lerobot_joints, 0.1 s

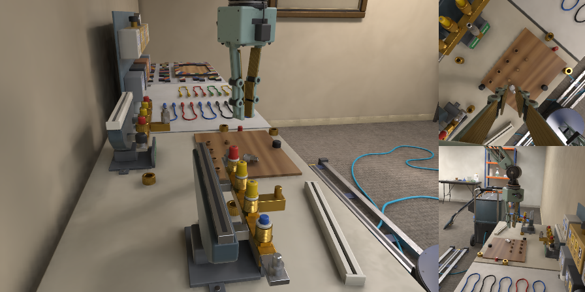R joints 6 53 83 1 45 51, 932 -98 154, 0 1 -100, -85 -53 -1, 24. Torso joints 191. Base. Camera 1117 659 379, -15 -91 -39, -99 16 1
{"j1.pos": 6.5, "j2.pos": 52.9, "j3.pos": 82.5, "j4.pos": 1.0, "j5.pos": 44.7, "j6.pos": 50.7, "grip.pos": 13, "t1.pos": 191.1, "forward.pos": 0.0, "left.pos": 0.0, "turn_left.pos": 0.0}

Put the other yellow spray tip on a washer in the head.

{"j1.pos": 9.7, "j2.pos": 53.4, "j3.pos": 83.6, "j4.pos": 0.3, "j5.pos": 42.9, "j6.pos": 56.4, "grip.pos": 13, "t1.pos": 191.1, "forward.pos": 0.1, "left.pos": -0.2, "turn_left.pos": 0.0}
